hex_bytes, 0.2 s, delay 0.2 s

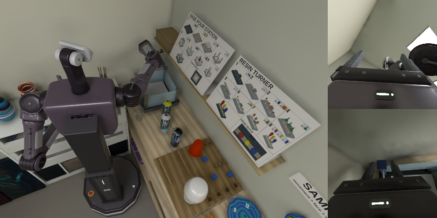R 98 976 1260, 66 70 26, 37 1 -93, 46. L -535 745 728, 0 -100 0, -14 0 -99, 110. Base. Camera 1174, 7 78 63, 100 -9 0

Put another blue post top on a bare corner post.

7048F967D97977A7E693F800804801800800800000800800800
